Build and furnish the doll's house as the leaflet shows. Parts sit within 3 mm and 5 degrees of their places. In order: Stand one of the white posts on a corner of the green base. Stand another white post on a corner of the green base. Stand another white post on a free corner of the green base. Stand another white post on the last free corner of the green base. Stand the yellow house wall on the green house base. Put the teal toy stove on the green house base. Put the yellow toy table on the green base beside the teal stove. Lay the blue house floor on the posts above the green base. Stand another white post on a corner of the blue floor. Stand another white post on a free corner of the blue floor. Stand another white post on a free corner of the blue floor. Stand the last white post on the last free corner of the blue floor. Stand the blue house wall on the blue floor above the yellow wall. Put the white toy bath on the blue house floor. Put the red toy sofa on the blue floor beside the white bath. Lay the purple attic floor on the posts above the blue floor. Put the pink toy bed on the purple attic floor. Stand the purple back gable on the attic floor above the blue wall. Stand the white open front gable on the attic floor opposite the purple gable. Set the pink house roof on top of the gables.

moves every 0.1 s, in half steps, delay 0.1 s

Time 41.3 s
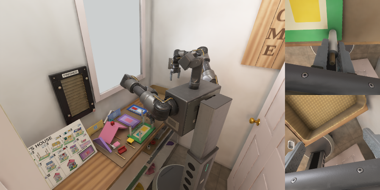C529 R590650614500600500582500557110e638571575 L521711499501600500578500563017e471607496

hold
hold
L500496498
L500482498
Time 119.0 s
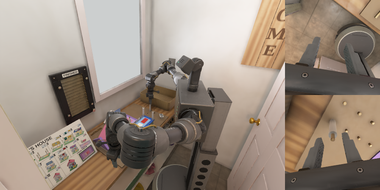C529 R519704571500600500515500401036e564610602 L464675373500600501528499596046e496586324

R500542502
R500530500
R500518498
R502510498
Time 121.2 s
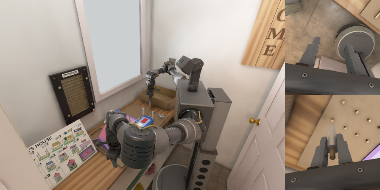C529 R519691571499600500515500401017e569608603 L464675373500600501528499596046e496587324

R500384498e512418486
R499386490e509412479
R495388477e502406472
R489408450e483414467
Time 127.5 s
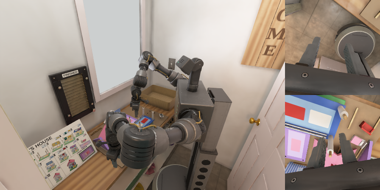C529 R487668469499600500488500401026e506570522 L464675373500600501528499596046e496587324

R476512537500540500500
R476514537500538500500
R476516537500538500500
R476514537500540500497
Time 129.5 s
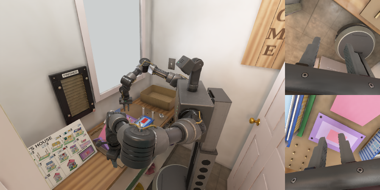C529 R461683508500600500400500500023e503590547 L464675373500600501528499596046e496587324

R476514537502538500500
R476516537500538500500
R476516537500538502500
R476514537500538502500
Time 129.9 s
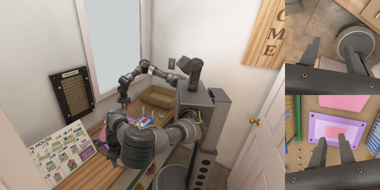C529 R457686515500600500403500525023e503593549 L464675372500600501528499596046e496587324

R477514535500538500500
R477514535500540500500
R476514537500538500500
R471518546500528500500
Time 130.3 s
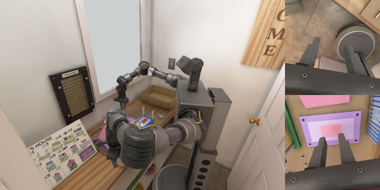C529 R452689522500600500414500551023e503597551 L464675373500600501528499596046e496587324

R463522555502514500500
R453530570
R443534581500502502500
R443536586
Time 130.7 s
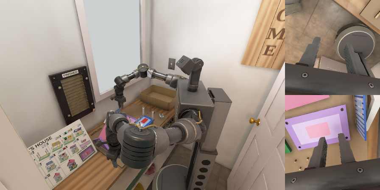C529 R444694535500600500419500559023e501603550 L464675373500600501528499596046e496586324

R448536579
R461530559
R474522539
R485510518
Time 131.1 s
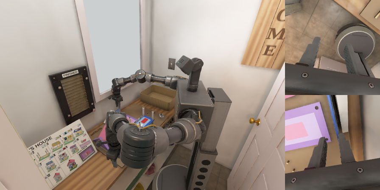C529 R434701550500600499420501559023e496613542 L464675373500600501528499596046e496586324

hold
hold
hold
R500516498
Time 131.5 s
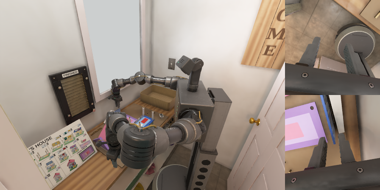C529 R433702551500600500419500559023e495617540 L464675373500600501528499596046e496586324

R501532496
R501548496
R500554498
R500546498
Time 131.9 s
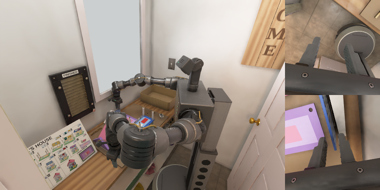C529 R433710550500600500419500559023e494623538 L464675373500600501528499596046e496587324

R500528500
R500512500
hold
hold
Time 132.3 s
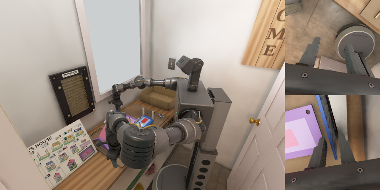C529 R433714550500600500419500559023e494626537 L464675373500600501528499596046e496586324

R500500500500500500477
hold
hold
hold
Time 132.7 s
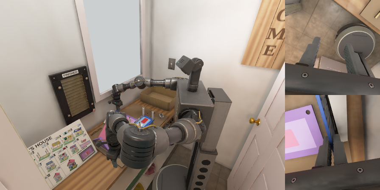C529 R433714550500600500419500559004e494626537 L464675373500600501528499596046e496587324

R502496500
R500484500
R500464498
R509438495
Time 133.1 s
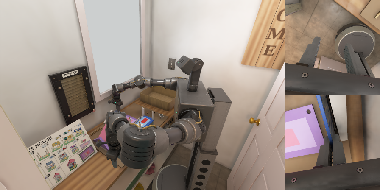C529 R433711550500600500419500559004e494624538 L464675373500600501528499596046e496587324

R520418489
R543420472
R565432455
R579450443
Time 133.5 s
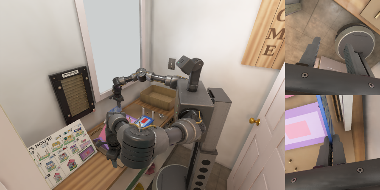C529 R441696544499600500419499559004e501608551 L464675373500600501528499596046e496587324

R586464438e541460563
R590474437e535466548
R591474435e529464533
R591476435e525460520
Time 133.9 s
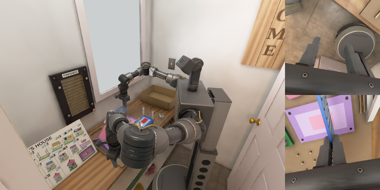C529 R459689532499600500419499559004e509600562 L464675373500600501528499596046e496587324

R593476435e520464513
R592476437
R590476437
R588480438
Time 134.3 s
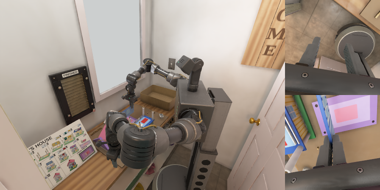C529 R477683518498600500419499559004e512593565 L464675373500600501528499596046e496586324

R581486443e500472484
R561498457e497468477
R541508472e495482481
R520510485e496496489
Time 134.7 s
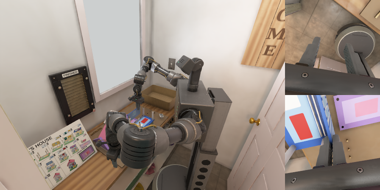C529 R489682510499600500419499559004e512589562 L464675373500600501528499596046e496586324

hold
hold
hold
hold
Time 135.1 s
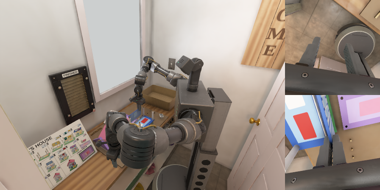C529 R491683509500600500419500559004e512588561 L464675373500600501528499596046e496587324

R502500498
R505500497500498500500
R507500495
R509500493
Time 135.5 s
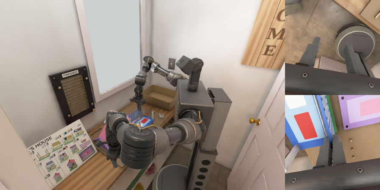C529 R491683508500600500419500559004e512588560 L464675373500600501528499596046e496587324

R509500491
R511500492
R509500493
R509502495
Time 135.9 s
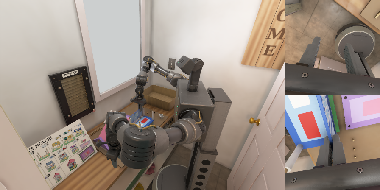C529 R493683507500600500419500558004e511588560 L464675373500600501528499596046e496587324

R507504495
R505506497
R502506498
R502508500
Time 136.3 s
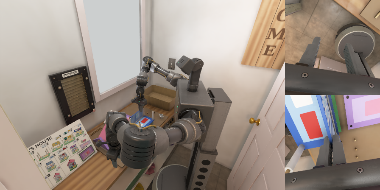C529 R494684506500600500419500559004e510589559 L464675373500600501528499596046e496587324

R502508500
R500510500
R500506500
hold
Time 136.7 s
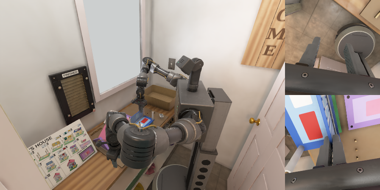C529 R494686506500600500419500559004e510590559 L464675373500600501528499596046e496587324

R500500500
hold
hold
R500500500
R500502500500500500512
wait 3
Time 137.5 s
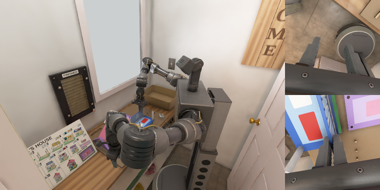C529 R494686506500600500419500559016e510591559 L464675373500600501528499596046e496587324

R502498500
R502484500
R500464500
R501440506
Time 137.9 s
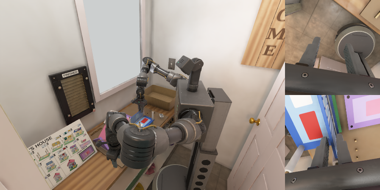C529 R494683506500600500419500558016e511588559 L464675373500600501528499596046e496587324

R504426515500498500504
R506436527500492500500
R509460538500482500509e538470528
R509484546500472498500
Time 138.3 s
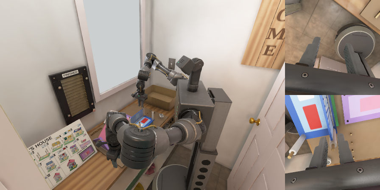C529 R495671509499600500417500555025e517581563 L464675372500600501528499596046e496587324

R509500546500464498507
R510512544500462500500
R508518542500462500506
R508522542500462500500
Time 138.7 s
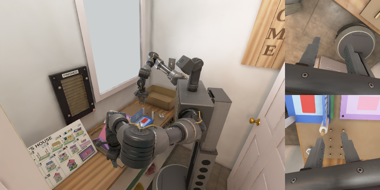C529 R497672519500600500406500533038e523581570 L464675373500600501528499596046e496586324

R508526542500462500506
R509528538500462500500
R507530535502462500506
R507532533502462500500
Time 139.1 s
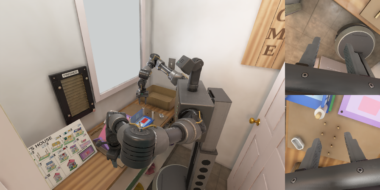C529 R499678528500600500400500502050e527587578 L464675373500600501528499596046e496586324

R506536529500462500503e511522520
R504538525500462502500
R505542523500462502500
R505544519500462500500
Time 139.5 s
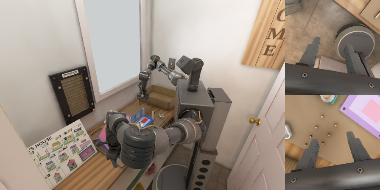C529 R500685533500600500402500478053e529591581 L464675373500600501528499596046e496587324

R504548515500466500500
R501564510500478500500
R501580506
R502594502e476560496
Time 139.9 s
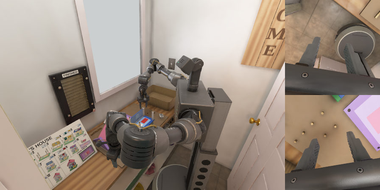C529 R501697536500600500409500459053e528599583 L464675373500600501528499596046e496587324

R500594502
R500576502
R502550500
R502524498
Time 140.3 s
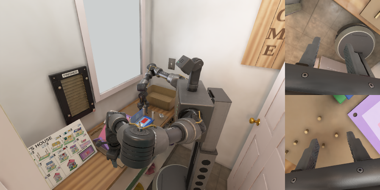C529 R501714536500600500409500459053e524611582 L464675373500600501528499596046e496586324

hold
hold
hold
hold
B500500496
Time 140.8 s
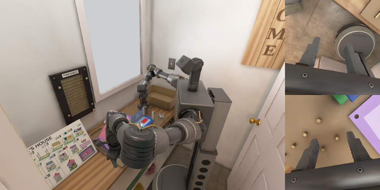C529 R501716536500600500409500459053e524614582 L464675373500600501528499596046e496586324

B500500484
B500500466
R501500504 L499498504 B500500450
L499498508 B500500439
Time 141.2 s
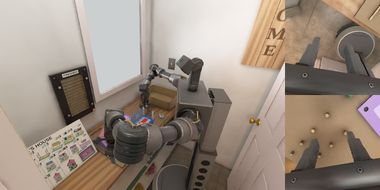C529 R507716541500600500406500465053e530614585 L460675381500600501534499594046e490586328

R503502505 B500500434
B500500435
B500500439
R500498498502500500500 B500500451
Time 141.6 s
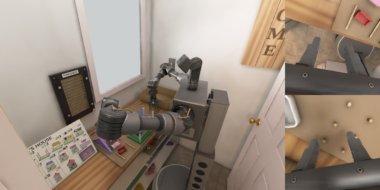C529 R528716556500600499401500484053e559614595 L450675409500600500552499585046e470586350

B500500465
R498500498 B500500483
R496500497 L501500496
L499500494
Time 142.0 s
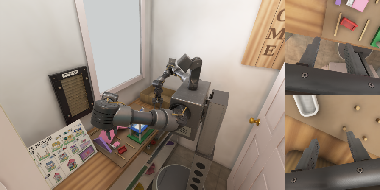C529 R538716561500600500400500493053e575614597 L448675421500600500559500581046e461586364

R498498498
hold
L502500502
hold
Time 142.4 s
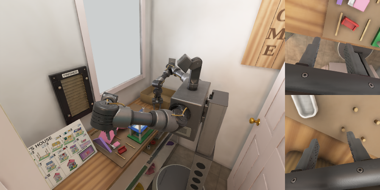C529 R538716561500600500400500493053e575614597 L447675420500600501559499581046e461586363

hold
L500500498
hold
hold
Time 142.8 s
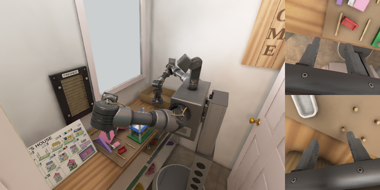C529 R538716561500600500400500493053e575614597 L448675420500600501559499581046e461586363

R507502491
R515504480
R523508465
R531512452
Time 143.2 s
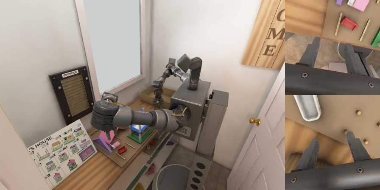C529 R540716558500600500400500493053e574614597 L448675420500600500559499581046e461586363

R536514447
R536514449
R528514462
R518514474
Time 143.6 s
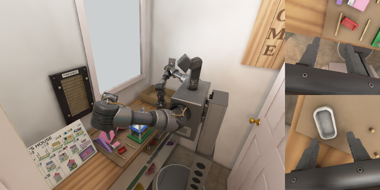C529 R547719548500600500400500493053e570618595 L448675420500600501559499581046e461586363

R510510487
hold
R500500500
hold
hold
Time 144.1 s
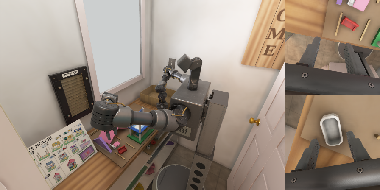C529 R548721546500600500400500493053e568620594 L448675420500600501559499581046e461586363

R500508500
R500518500500502500500
R500526500e494516497
R498528500500502500500
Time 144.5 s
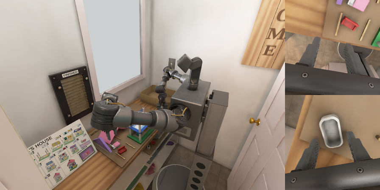C529 R548723546500600500400500493053e568622594 L448675420500600501559499581046e461586363

R498524500
R500516500
R500508500
hold
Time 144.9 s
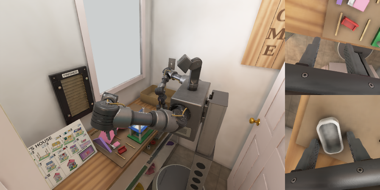C529 R548728546500600500400500494053e567626594 L448675420500600501559499581046e461587363

hold
R500500500500500500476
hold
hold
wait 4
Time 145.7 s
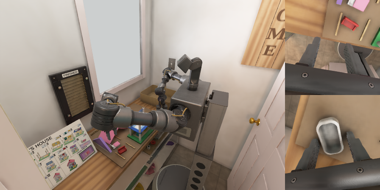C529 R548728546500600500400500494045e567626594 L448675420500600501559499581046e461587363

hold
R500498500
R496484497500502500500
R491464493500502500494
